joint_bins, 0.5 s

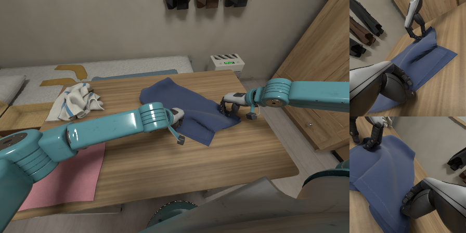R joints 45 90 -59 123 51 -35 37, 442 -368 262, 0 0 -100, 97 26 0, 5, tips 16 37 124, 21 56 125, 4 56 124. L joints 79 5 -90 99 37 -66 52, 445 -128 262, 0 -1 -100, -67 74 -1, 12, tips 15 -33 124, 21 -60 125, 5 -60 125. Torso joints 204. Base. Head -20 54. Camera 181 -25 731, 55 -20 -81, -34 -94 0

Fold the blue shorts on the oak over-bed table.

130 127 130 108 168 140 78 17 128 128 128 128 128 128 128 128 129 128 128 128 128 128 128 128 34 128 128 128 128 128 128 127 128 128 128 128 128 128 128 128
